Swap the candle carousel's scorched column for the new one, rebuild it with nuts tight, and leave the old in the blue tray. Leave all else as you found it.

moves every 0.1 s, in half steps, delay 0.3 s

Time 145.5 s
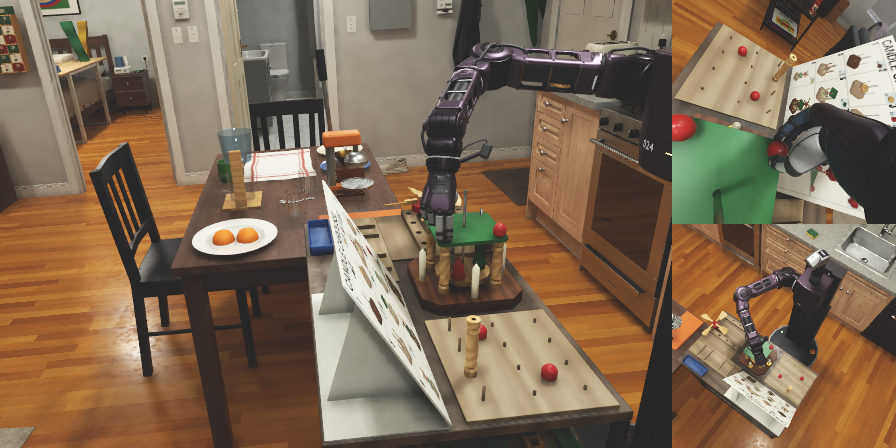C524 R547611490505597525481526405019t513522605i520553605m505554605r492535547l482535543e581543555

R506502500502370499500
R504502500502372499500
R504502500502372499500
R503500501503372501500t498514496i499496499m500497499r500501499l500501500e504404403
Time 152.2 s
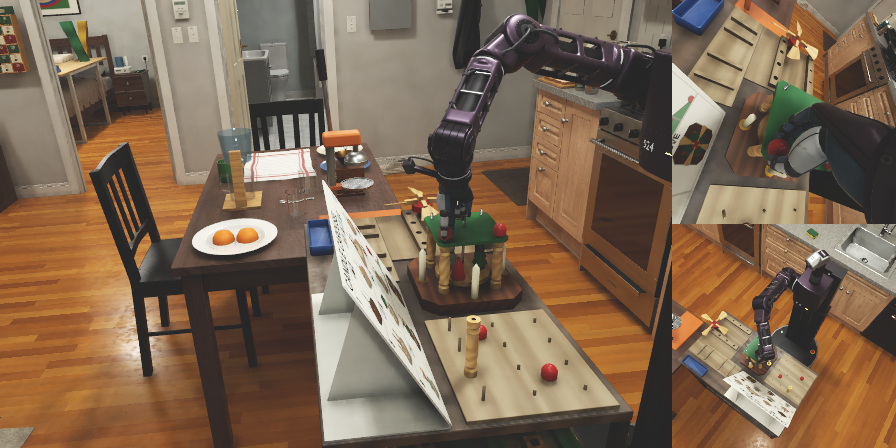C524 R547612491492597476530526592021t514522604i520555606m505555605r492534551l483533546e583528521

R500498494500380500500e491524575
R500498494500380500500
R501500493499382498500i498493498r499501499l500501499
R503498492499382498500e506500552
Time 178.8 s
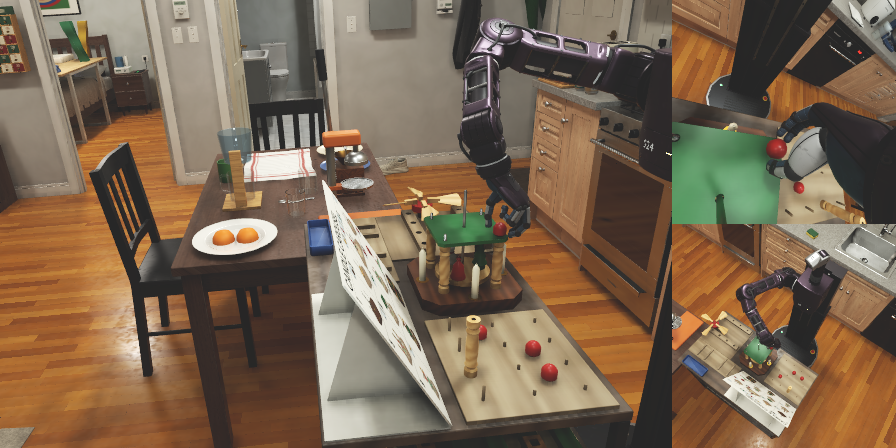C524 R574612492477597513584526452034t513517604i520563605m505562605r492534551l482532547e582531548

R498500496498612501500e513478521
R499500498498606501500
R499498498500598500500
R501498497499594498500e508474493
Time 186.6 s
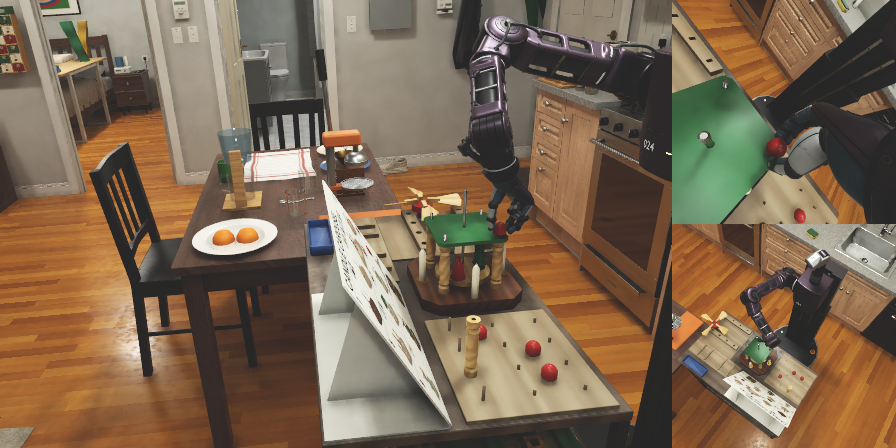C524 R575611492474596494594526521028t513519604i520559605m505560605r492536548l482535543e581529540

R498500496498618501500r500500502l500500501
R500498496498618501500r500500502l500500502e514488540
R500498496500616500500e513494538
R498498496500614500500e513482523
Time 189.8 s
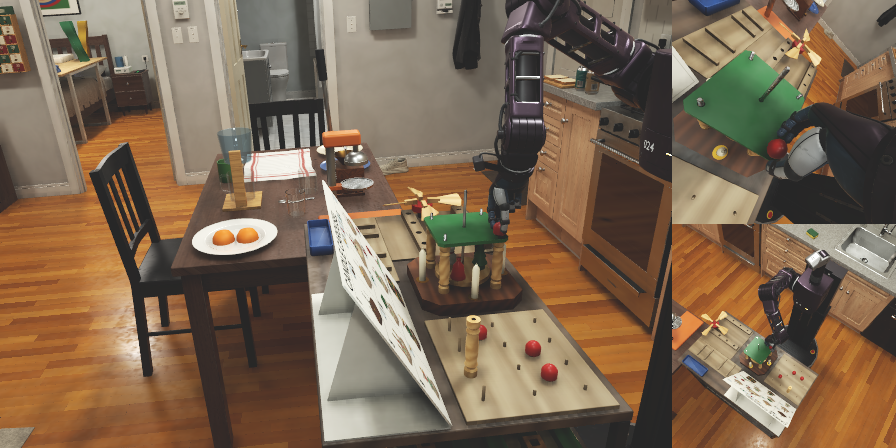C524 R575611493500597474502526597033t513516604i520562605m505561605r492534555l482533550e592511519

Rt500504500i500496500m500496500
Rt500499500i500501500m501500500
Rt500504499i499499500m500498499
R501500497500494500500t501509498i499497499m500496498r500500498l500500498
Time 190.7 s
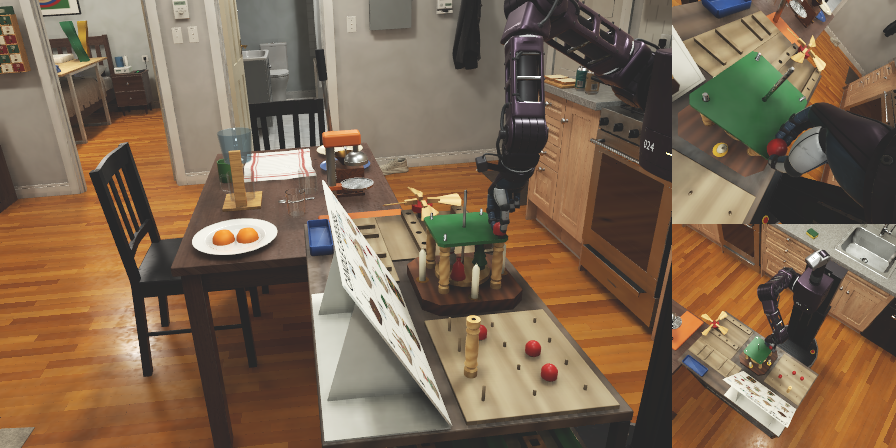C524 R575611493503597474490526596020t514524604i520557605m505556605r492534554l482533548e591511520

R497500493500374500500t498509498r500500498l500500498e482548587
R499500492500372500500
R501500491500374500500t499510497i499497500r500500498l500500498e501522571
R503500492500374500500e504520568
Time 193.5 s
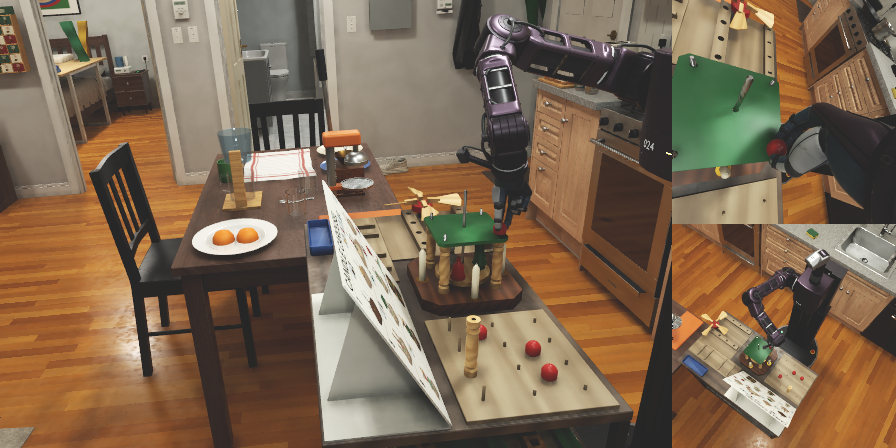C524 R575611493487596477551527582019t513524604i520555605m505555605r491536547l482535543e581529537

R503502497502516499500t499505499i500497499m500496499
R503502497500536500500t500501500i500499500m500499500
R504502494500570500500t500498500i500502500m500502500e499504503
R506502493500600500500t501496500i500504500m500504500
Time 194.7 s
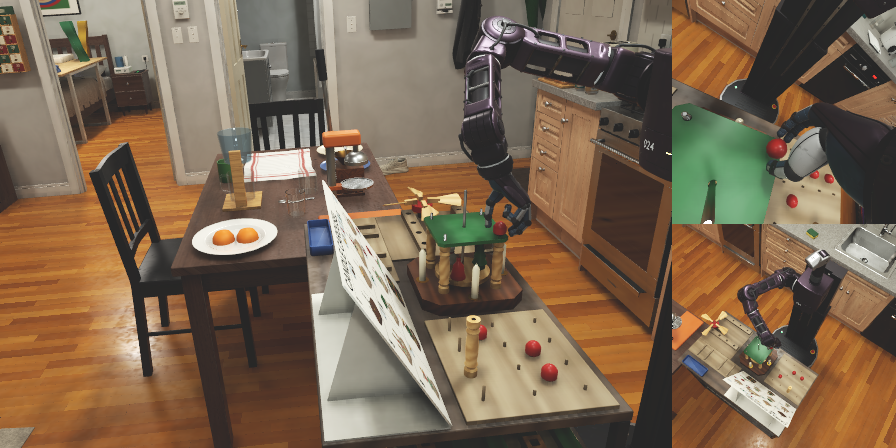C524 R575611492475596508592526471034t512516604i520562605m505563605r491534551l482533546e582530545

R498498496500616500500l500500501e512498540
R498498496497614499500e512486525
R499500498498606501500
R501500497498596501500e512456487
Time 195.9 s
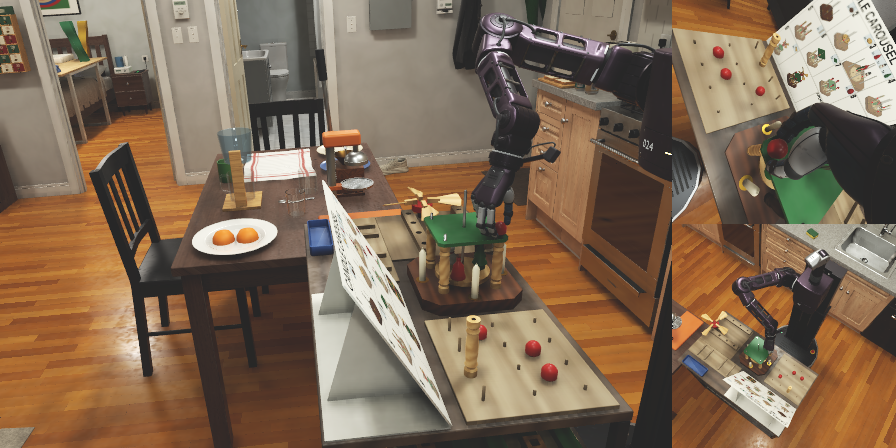C524 R574611493521596515422526443034t512516605i520562605m505563605r491534555l482533550e585529558

R503500503500620500500e497468430
R503500503500620500500e502464426
R503500503501620502500
R504500500500620500500e499496455
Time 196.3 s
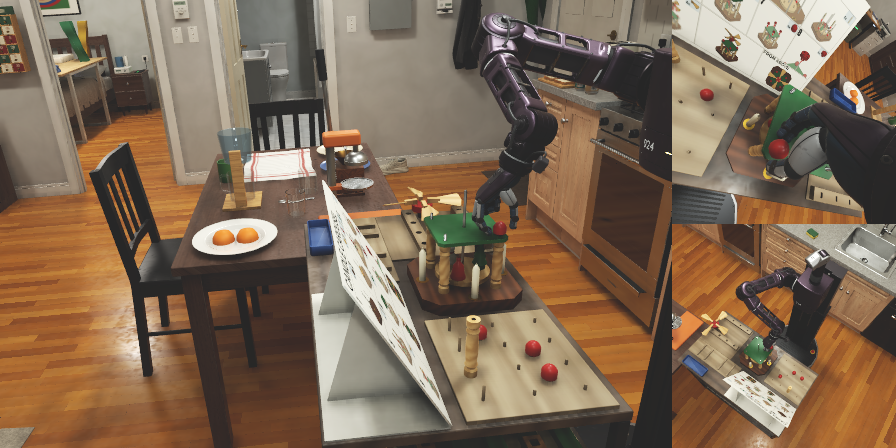C524 R574612493525596492408526528034t512516605i520562605m505563605r491534555l482533550e583528549

R509502501501612497500e512468435
R508500499502590499500e540420397
R506498498501570502500e554416388
R501496497501546502500e542448423
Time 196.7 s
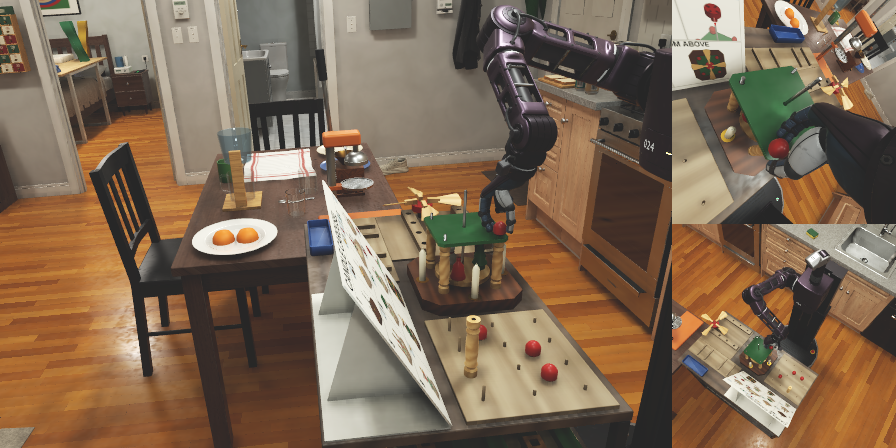C524 R574612493511596476460527588034t512516605i520562605m505563605r491534555l482533550e583525537

R500496500500520500500
R498498501500504500500
hold
R502500499
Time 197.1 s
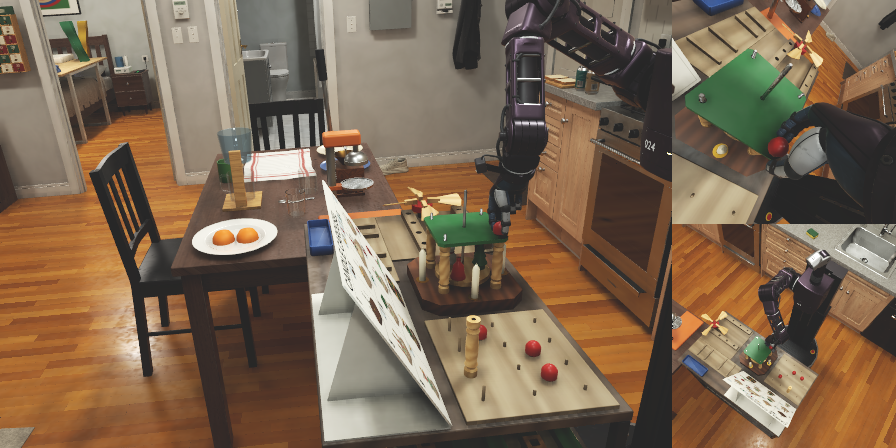C524 R575612492500597474501526597034t512516605i520562605m505563605r491534555l482533550e591511519

hold
hold
R504500498
hold
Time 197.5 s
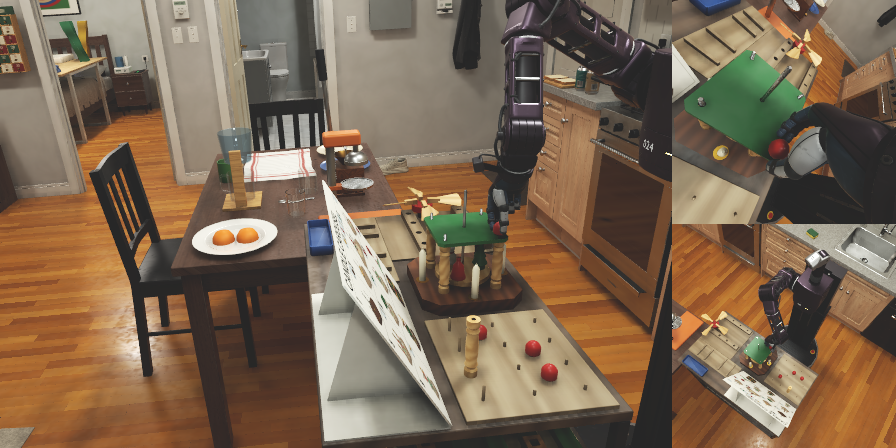C524 R574612493500597474501526597034t512516605i520562605m505563605r491534555l482533550e592511518

R504500498
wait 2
R502500499t500504500i500498500m500497500l501499501
Rt500506500i500495500m500495500
Rt500506500m500495500
Rt500506500i500495500m500494500
Rt500505500i500495500m500495500
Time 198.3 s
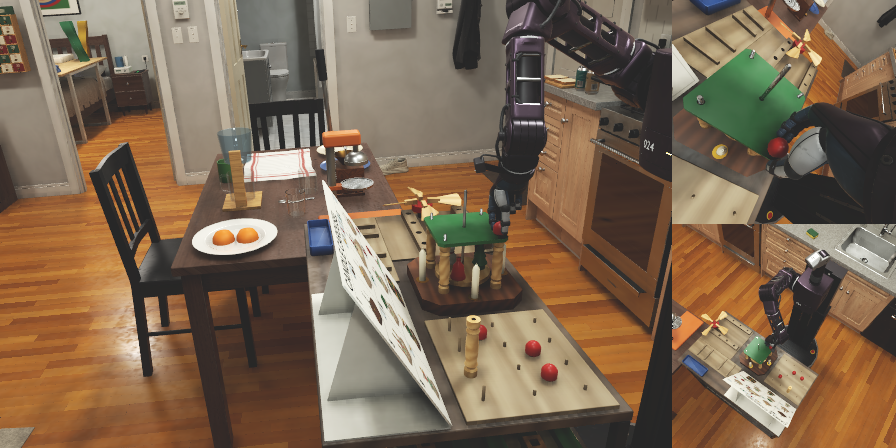C524 R575612493500597474501526597033t512517605i520562605m505562605r491534555l482533550e592511518

Rt500501500i500499500m500499500
Rt501506498i499498499m500498498r500500499l500500499
Rt501511497i499496499m500496498r500500497l500500498
Rt501513496i499494499m500494498
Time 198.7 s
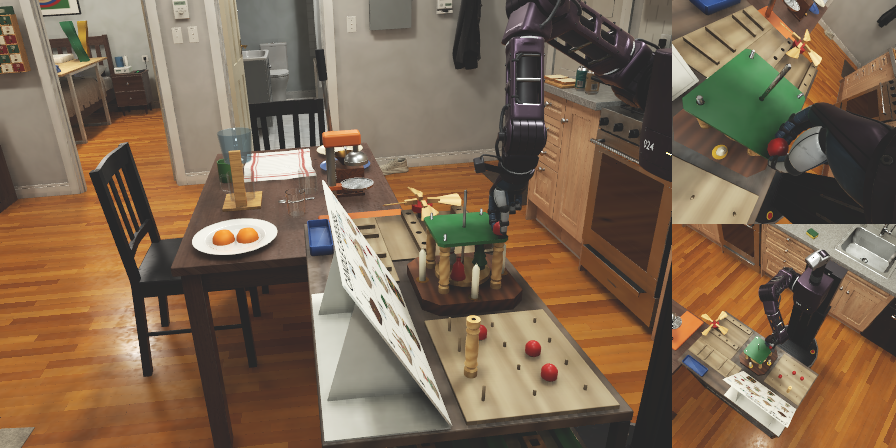C524 R575612493500597474501526597022t512522605i520557606m505557606r491534556l482532550e592511518

Ri499494499l501500498
Ri499493498m500493498r500500498l501501498
R502498499500484500500r500500498
R501498497500460500500r500500498l500500498e490506523
R499498498499428498500e477522555
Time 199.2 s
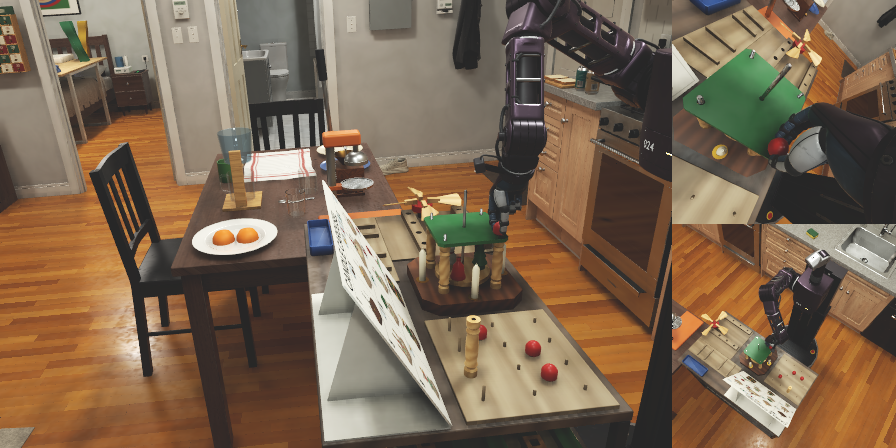C524 R575612493500597474501526597021t513524604i520557606m505556605r491534553l482533548e592511518

R498500496499402498500i499494499r500500498l500500498e466538581
R498500494498384501500e466552596
R497498493498382501500e471558598
R499498492498380501500t499512497r500501498l500501498e486540583
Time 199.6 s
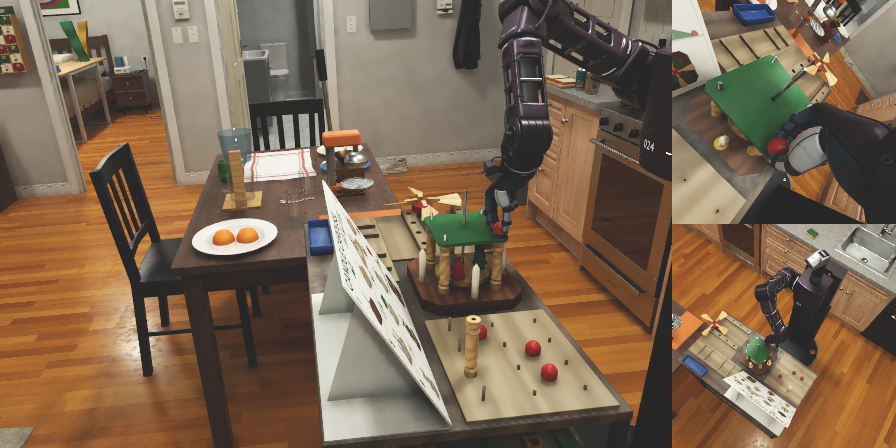C524 R575612493510597476468526591020t514524604i520557605m506556605r492534551l482533546e589512522

R499500492500380500500e497522568
R501500491500382500500e501520566
R503498490500382500500e502530573
R503498492499382498500i500496499r500501499l500501499e506526567
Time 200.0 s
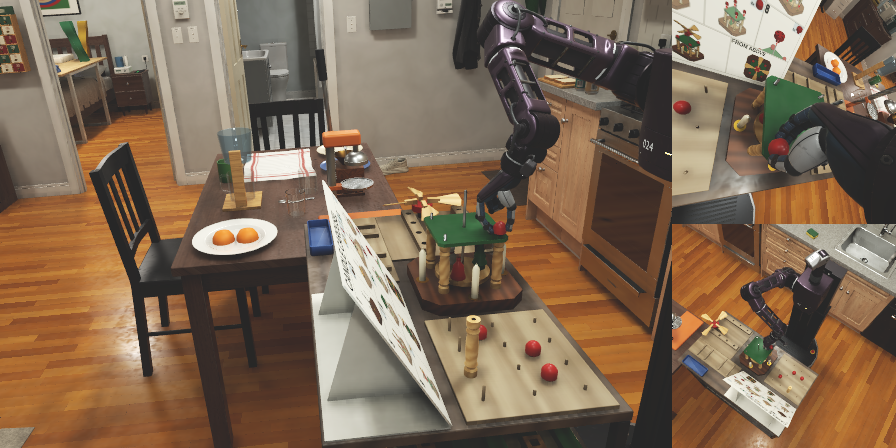C524 R574612493523597488416526547020t514523604i520556605m505556605r492534549l482533544e584522540

R504500494499382498500e508524557
R506500493500382500500e508518542
R506500493500384500500e506508526
R506500493502388499500e503504514
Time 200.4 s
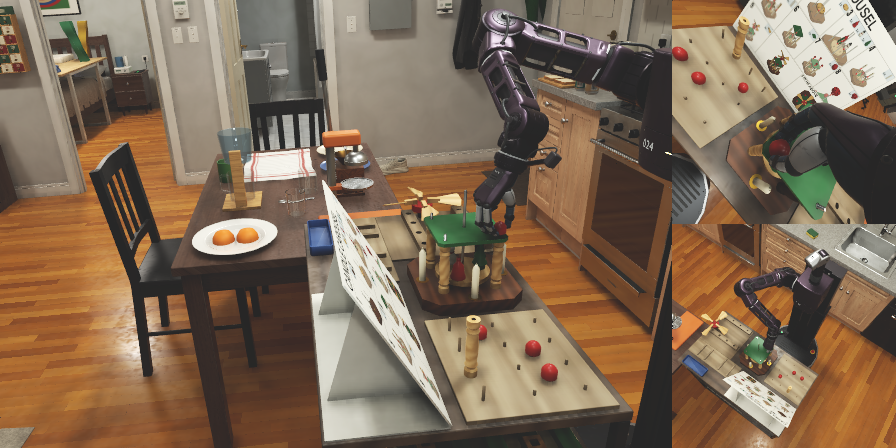C524 R574612493525597509409526469020t512523605i520555605m505556605r492535548l482534543e584527553

R506500493500392500500e498534520
R507498495500392500500e493564526
R506498498502386499500e490566513
R506500498502382499500
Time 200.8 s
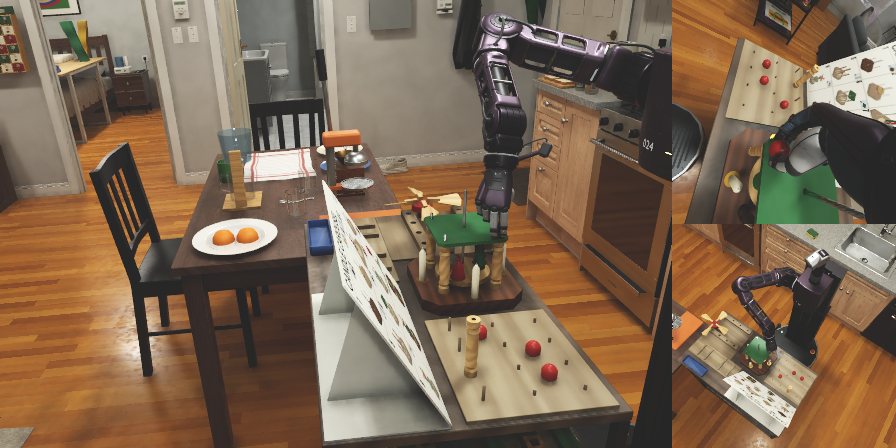C524 R574612492511597524459526412020t512523605i520554605m505556605r492536547l482535542e586529559

R506500498502380499500t500514496i499497499m499494498
R506500498502380499500e485526467
R506500498502380499500e485510457
R506500498502378499500e486482445
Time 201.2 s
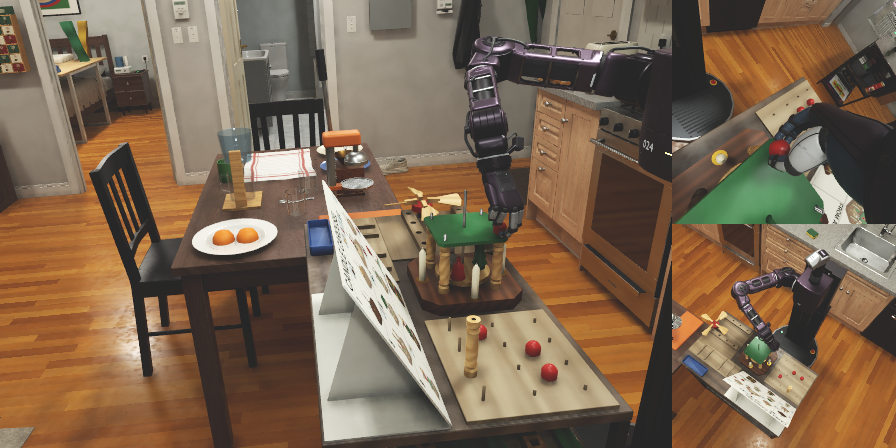C524 R575612492488597523542526413019t513523605i520554605m506555605r492536547l482535542e584540562

R504500498503378501500e490456433
R504498500504378500500t497514496e494444427
R503498501504380500500e500440426
R503498501504386500500e503458443
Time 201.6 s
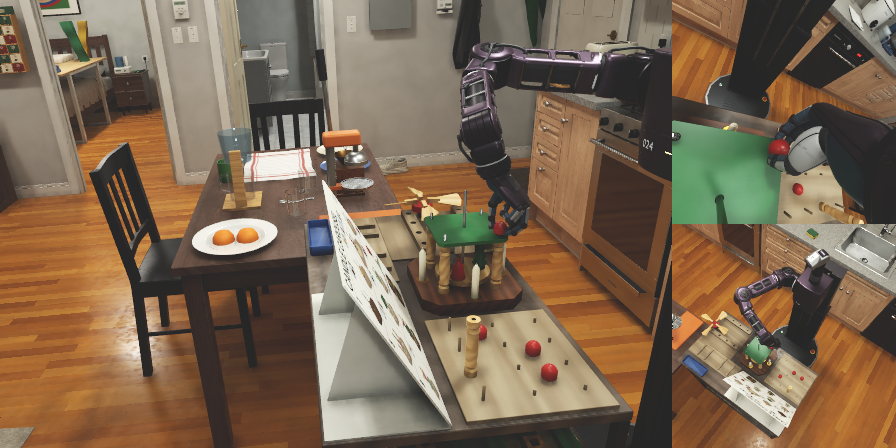C524 R575612492475597506593525472018t514523605i520554605m505554605r492536547l482535542e581543554

R503498501503404501500e503476464
R503498501503422501500
R502494499503442501500t496512496i499495499e502488484
R504492498503456501500e505478481
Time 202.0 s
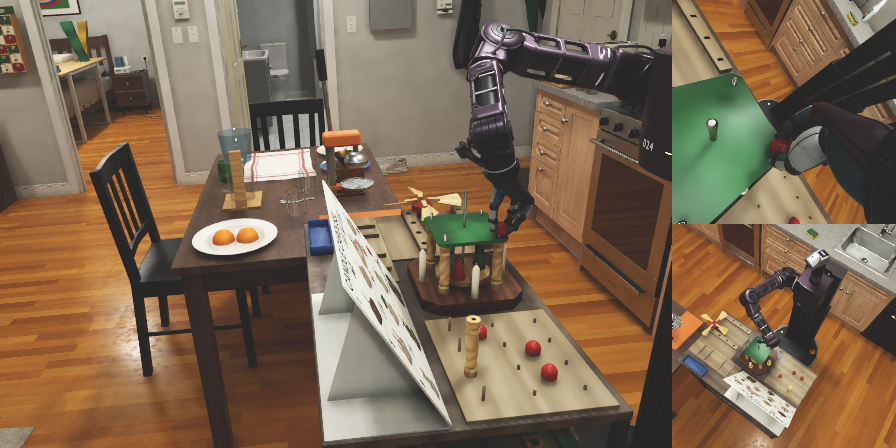C524 R575612492478596486584526547018t515524605i520555605m505555605r492536547l482535542e581532541

R504488498503466501500e508472482
R504484498503472501500e507476491
R504480498503476501500t497511497m500492497e505484496
R504480498503482501500e504486500
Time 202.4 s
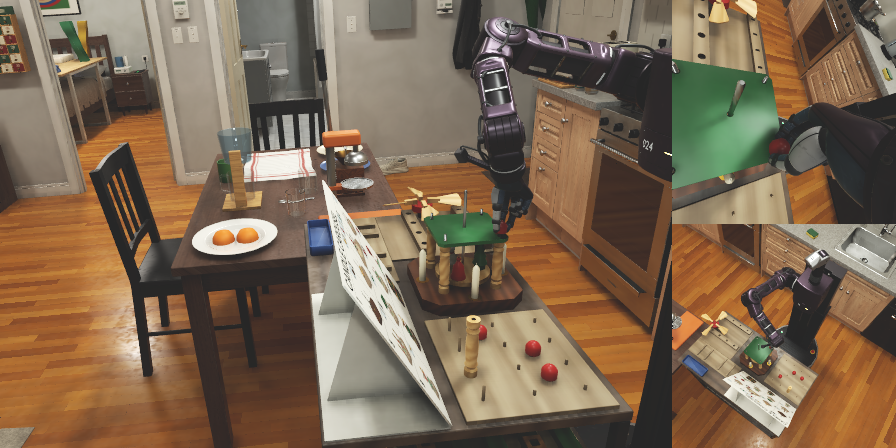C524 R575611493483596479562527573019t513525604i520556605m505556605r492536547l482535542e581530537

R502480499503488501500e504488500
R502484499502494499500t501511497m500491497e504488500
R502490499e503494501
hold
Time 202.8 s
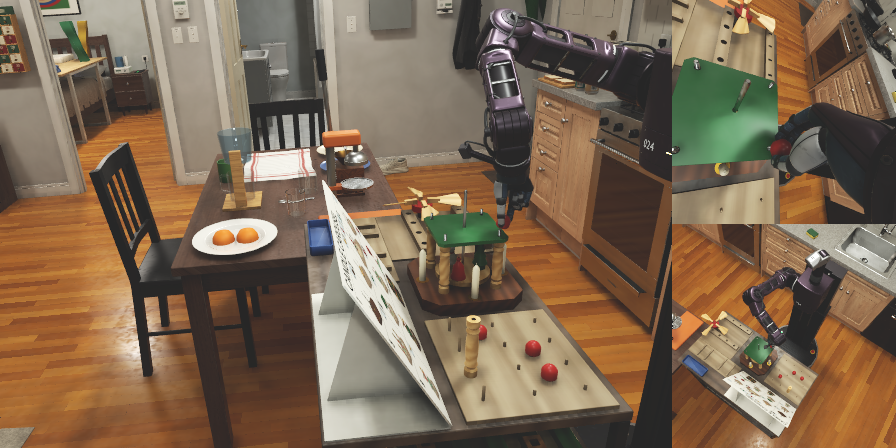C524 R575608492487596477548526584018t509525604i520554605m505557606r492536547l482535542e582526536

R502498499t503511497
hold
hold
hold
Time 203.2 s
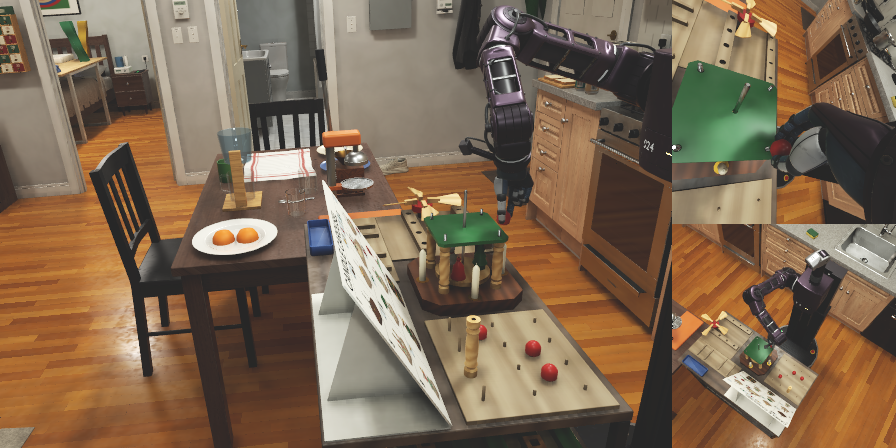C524 R575606492488597477547526585018t510525604i520554605m505556606r492536547l482535542e583525536

hold
hold
R499500498
hold
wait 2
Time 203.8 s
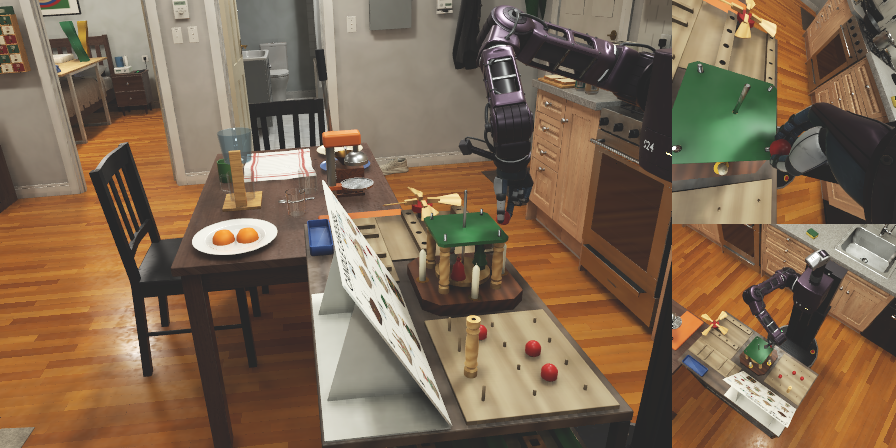C524 R575606493488597477547526585018t511525604i520554605m505556606r492536547l482535542e583525536

R512492497496524506500
R524488495493550509500
R536482492491580515500e511474521
R540478488487600516500e517462521
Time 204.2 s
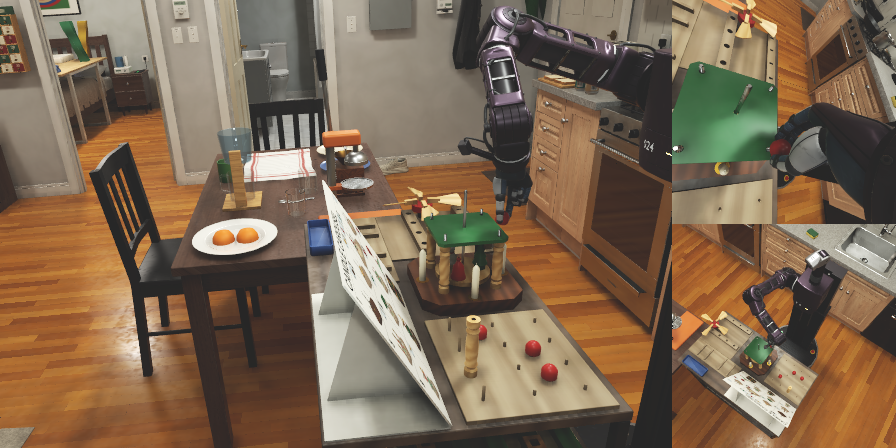C524 R575606493488597477547526585018t511525604i520554605m505556606r492536547l482535542e583525536

R536480477487614516500e519458510
R526488463489616511500
R509498449493618505500e496506491
R495506435494616500500e480542493
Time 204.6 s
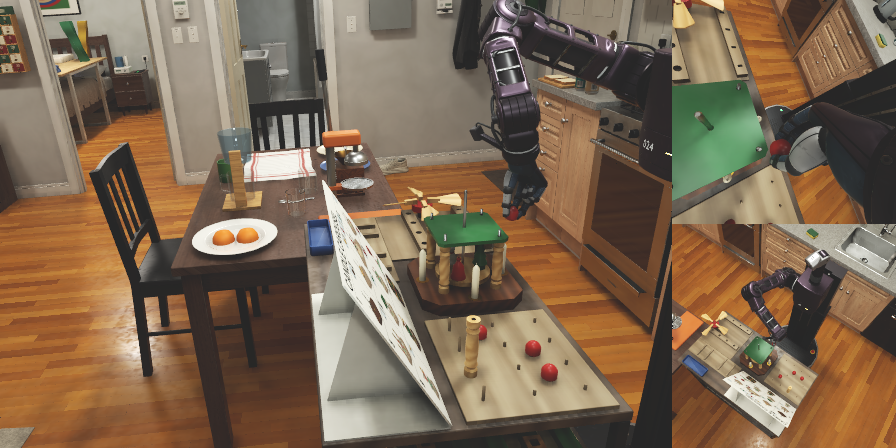C524 R579603492472594481574534558018t511525604i520554605m505556606r492536547l482535542e585520540

R486510428495618498500e476554488
R483512427494618496500e482544477
R483512427492616497500e492522469
R483512427493618499500e496514463
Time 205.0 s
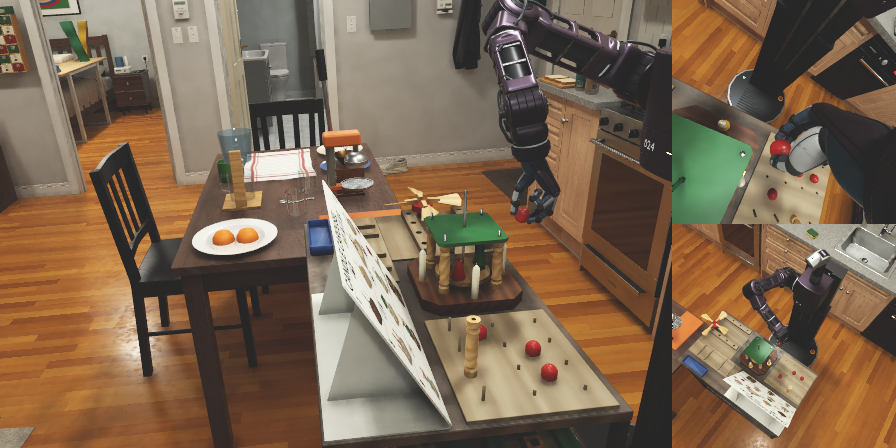C524 R582602483460591509588541477018t511525604i520554605m505556606r492536547l482535542e585520538

R482520430492618497500e494520464
R482536434490614497500t502512497m500491496e490538470
R484564444487600499500e485562474
R489592457483580500500e482590488
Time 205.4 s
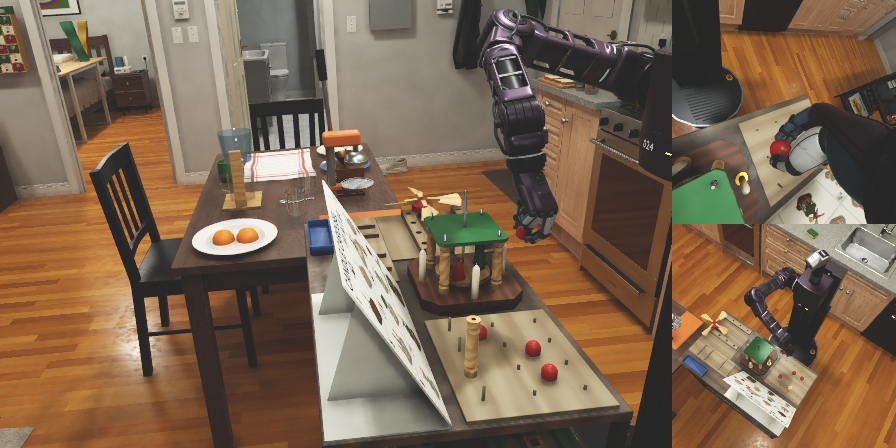C524 R579604470481593532543537418018t511525604i520554605m505556606r492536547l482535542e582526532

R495612476482552503500e483610507
R499618492481526506500
R502610499483510507500e498616522
R503596501487506505500e505608524
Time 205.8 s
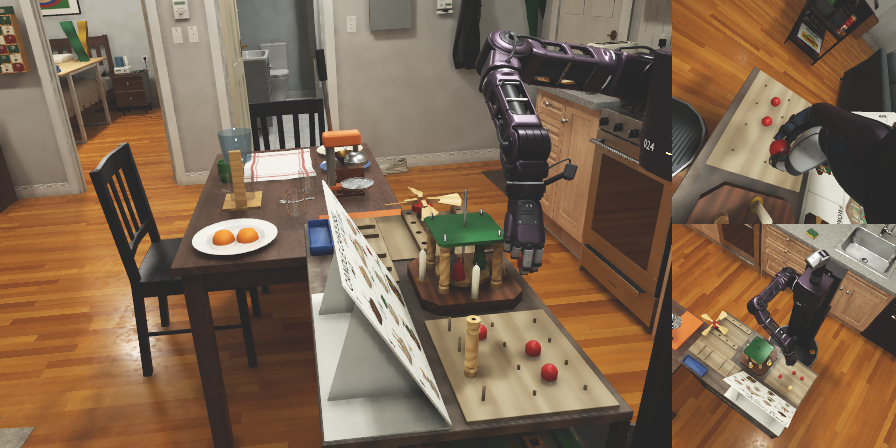C524 R576616458506595530480531407018t512524605i520554605m505555605r492536547l482535542e580538527

R501570502491504504500e508578519
R503546501e506542504
R502528499e504520498
R502522499e503516497
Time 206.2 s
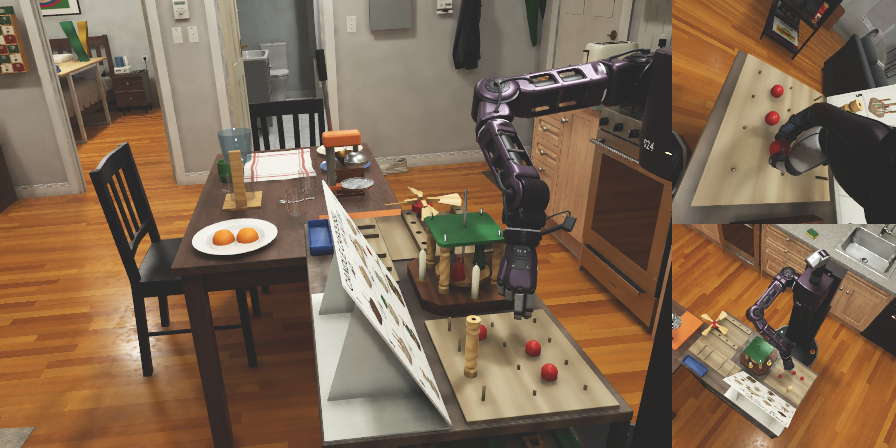C524 R576638457507598519467520408018t513524605i520554605m505555605r492536547l482535542e579560530

R502514499e502510499
R502506499e501506497
hold
hold
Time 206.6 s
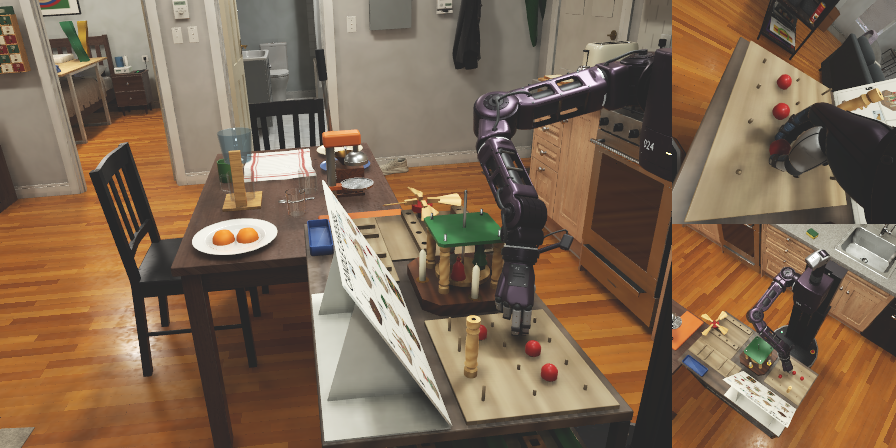C524 R576645457507598516466518408018t513524605i520554605m505555605r492536547l482535542e580566531

hold
Rt500506499i500498500m500496499
Rt500501500i500499500m500499500
Rt500498500i500502500m500502500
Rt500496500i500505500m500504500
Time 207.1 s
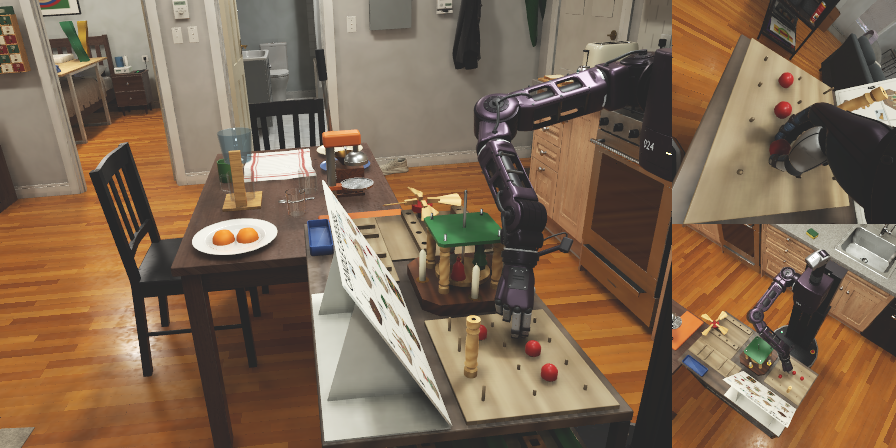C524 R576646457506598517466518408018t513524605i520554605m505555605r492536547l482535542e580567531

Rt500492500i500509500m500508500r500500501l500500501
Ri500507500r500497503l501498504
Rm500504500r500498505l500499503
Rt500499500r500499503l501498505
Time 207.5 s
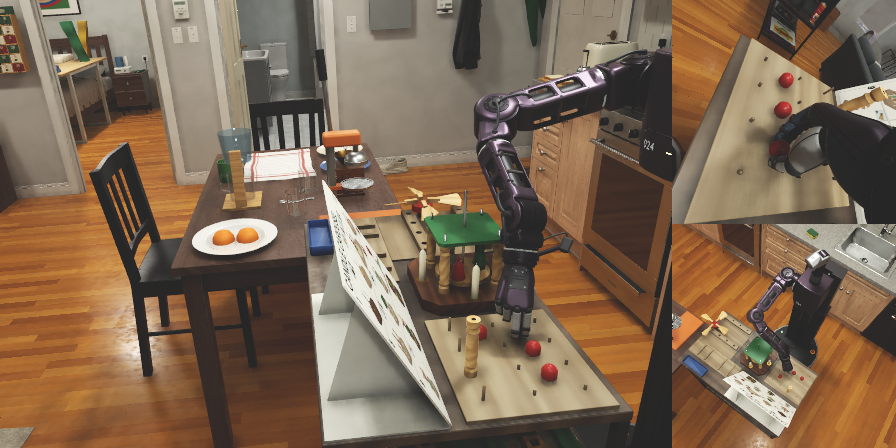C524 R576646457506598517466518408023t513522605i520556605m505557605r492536547l482535542e580567531

Rr500500502
Rr500500502l500499503
R502488499m501500500
R502468499r500500502l500500501
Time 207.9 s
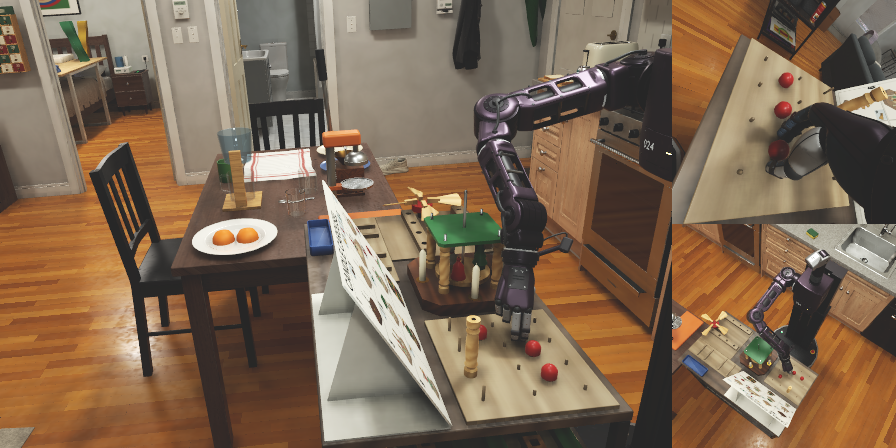C524 R576646457506598517466518408036t512515605i520563605m505564605r492534551l482534546e580567531

R504442500503500501500r500500502l501500501
R509418505508500499500
R513400510513500495500l500500501e493416503
R514390514517500493500r500500501
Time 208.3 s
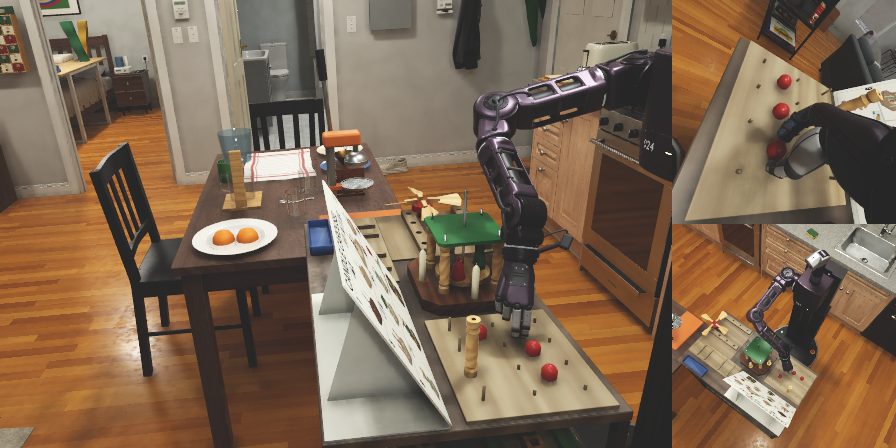C524 R576644457506598516466518408035t512516605i520563605m505564605r492533553l482533549e579565531

R512384513519500492500
R510384513521498494500
R494388511521492494500
R471392508523482493500
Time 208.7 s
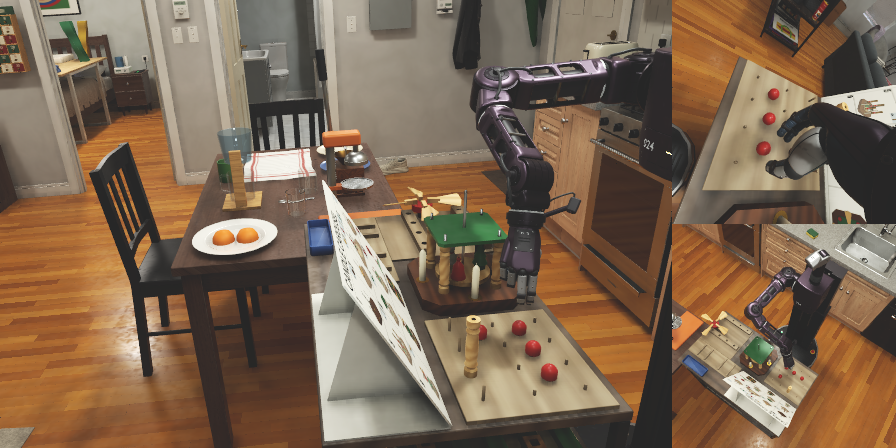C524 R578625459508597523466525409035t512516605i520563605m506564605r492533555l482532550e578550532

R446400505524474495500
R428414503524466495500e513460458
R430432503522468495500e516460448
R444450501516474496500e516464450
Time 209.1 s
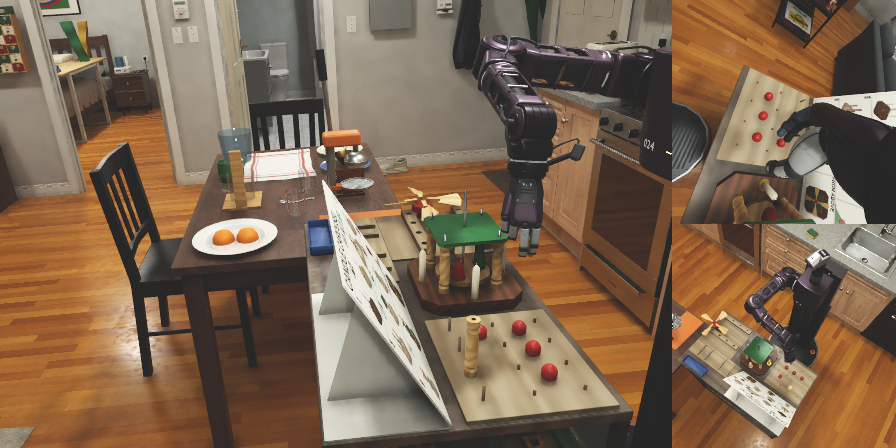C524 R576602463510592537473539412035t512516605i520563605m506564605r492533555l482533550e580536532

R468468500510484498500e512478465
R487486499504492500500
hold
hold
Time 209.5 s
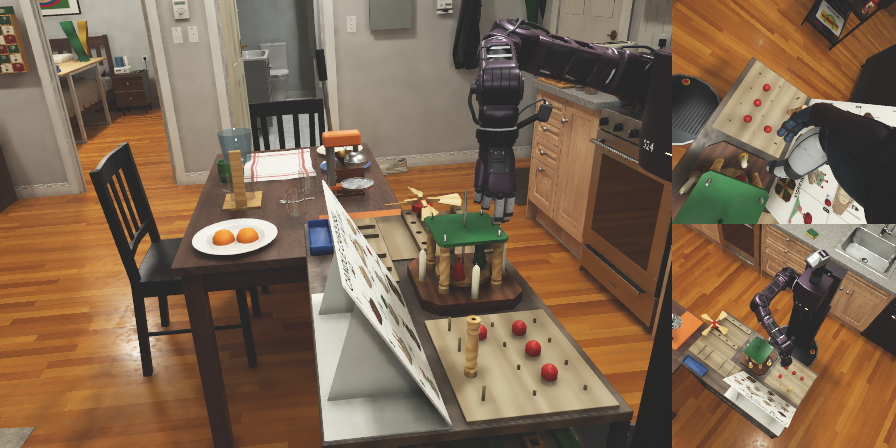C524 R563588464505586550491550414035t512516605i520563605m506564605r492533555l482533550e582528523

hold
B499498496
B497490484
B493480467
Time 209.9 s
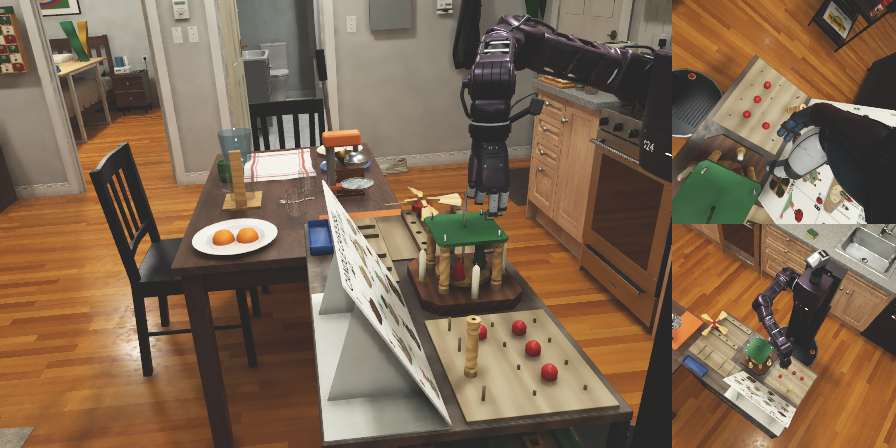C524 R560586464503585553496553415035t512516605i520563605m506564605r492533555l482533550e583528521

B489470450
B485463439
B484458432
B484458432
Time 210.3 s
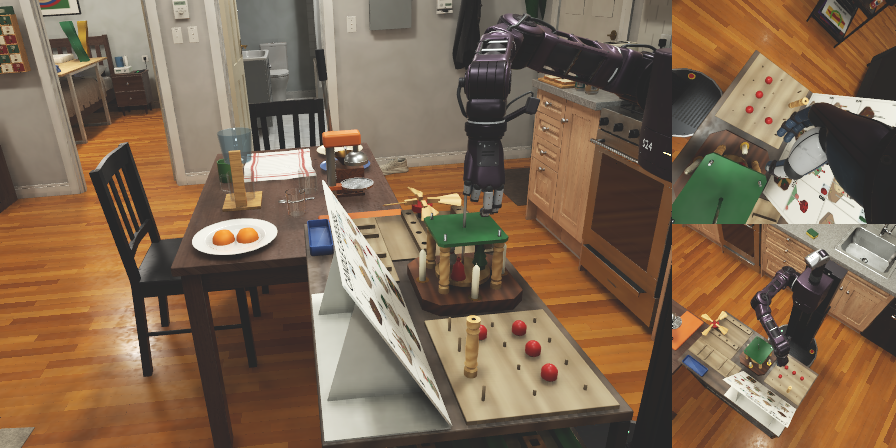C524 R559586471505584553492554416035t512516605i520563605m506564605r492533555l482533550e585527529

B485462436
B487467445
B491476459
B495486477
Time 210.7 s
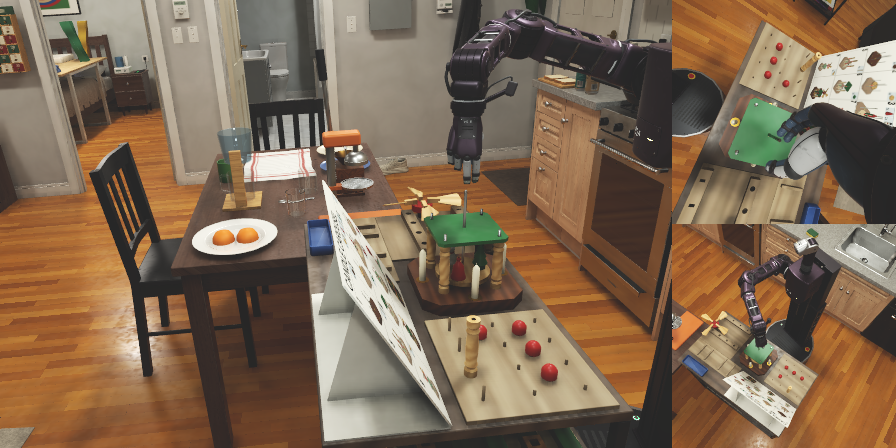C524 R563586512515585551476553418035t512516605i520563605m506564605r492533555l482533550e598527562

hold
hold
hold
hold
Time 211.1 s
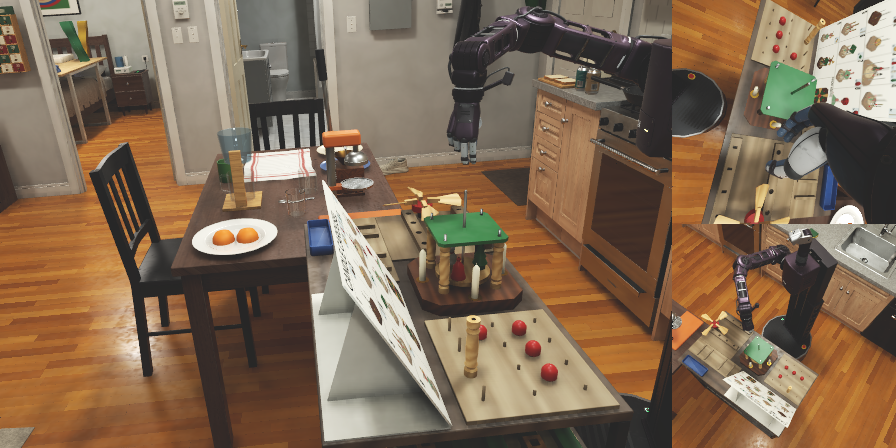C524 R570586538521585548466552422035t512516605i520563605m506564605r492533555l482533550e610528582

hold
hold
hold
hold
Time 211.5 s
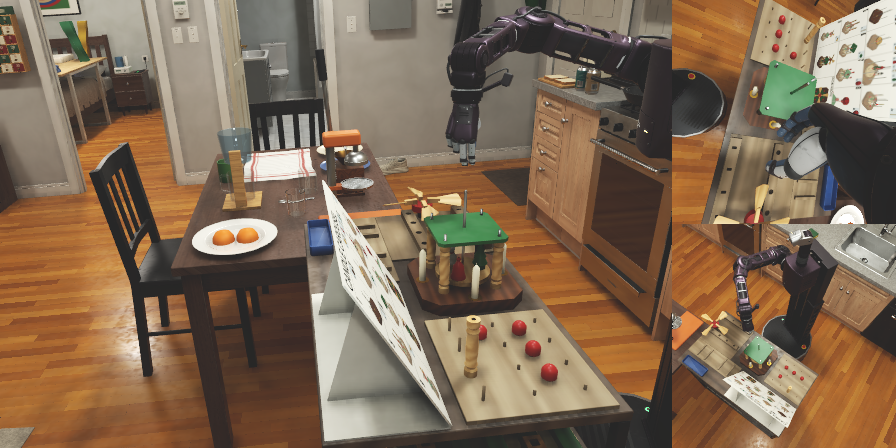C524 R569586536521585549467553422035t512516605i520563605m506564605r492533555l482533550e611528582

R505504496504480509500t500507500i500495500m500495500e506482498
R511510495509458516500
R516512496512442523500i500495500m500494500e508476503
R515514494512436525500i500499500m500499500
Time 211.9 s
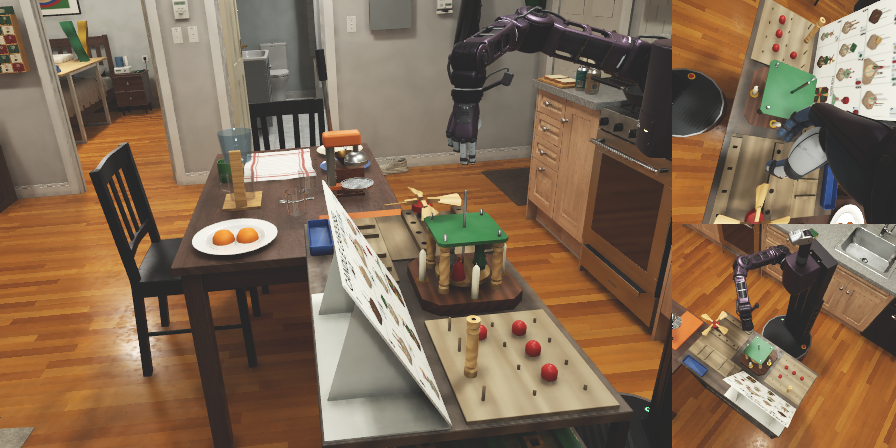C524 R569586537521585549467553422035t512516605i520563605m506564605r492533555l482533550e611528582

R516516496513434527500t500506498i500497499m500497499r500500499l500500499
R516518498515434526500t500501500i500497500m500497500r500501500l501500500
R514518498515432526500t500504499i500498500m500497499
R514516498512434525500t501506499i500497500m499496499r500501499l500501498
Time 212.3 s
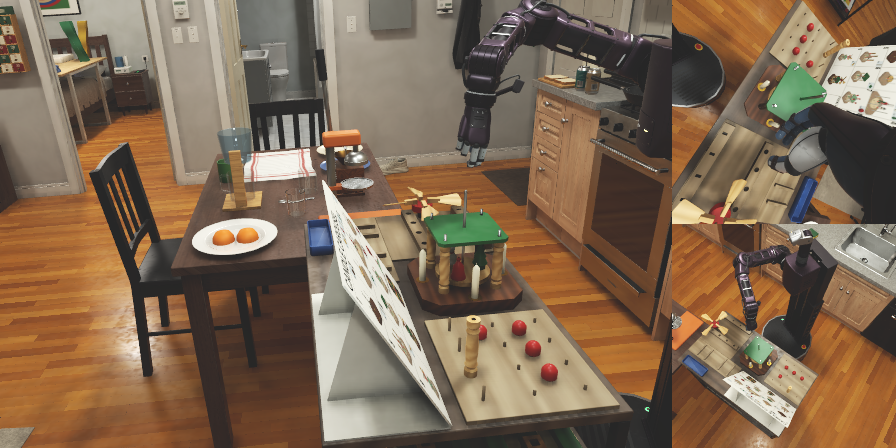C524 R570588536489582556488555417023t513522605i520558605m506558605r492533555l482533550e612523583

R514516498512434525500t500499500i500499500m499500500r500500501l500501500
R515518500513434527500
R513518501513432527500i500501500m500501501l500500501
R512518502514432524500
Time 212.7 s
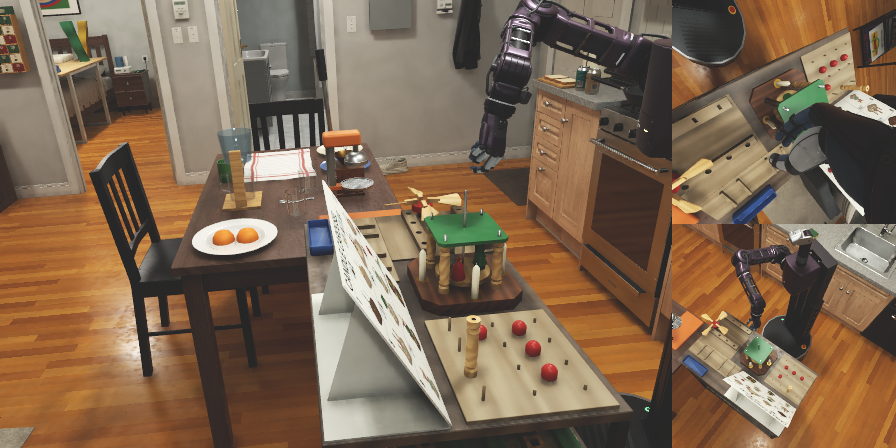C524 R571592536449571549515563424016t513527604i520555605m505555605r492534555l482533550e614522587

R512520502514434524500
R510520503513434527500t500499500e511498526
R510518503513434527500e512496525
R508518503515432526500
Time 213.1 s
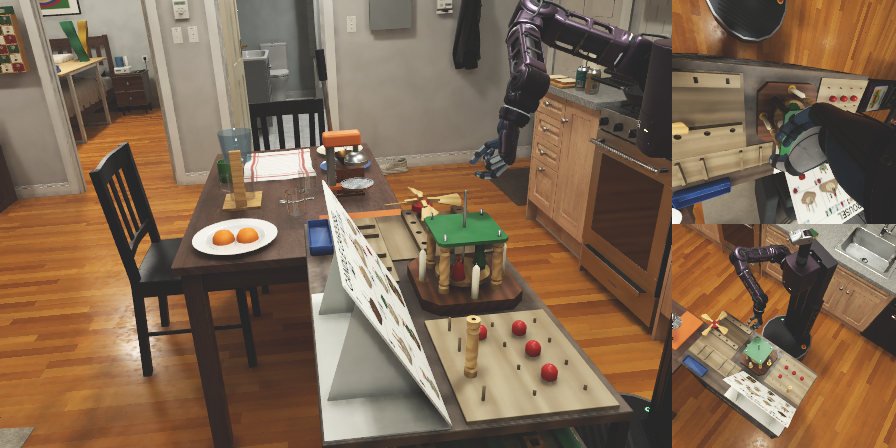C524 R573594536422557527532573439018t513524604i520555605m505555605r492534556l482533550e615522593

R508518503515432526500
R506518504513434527500
R504518505513434527500
R503518503512434525500
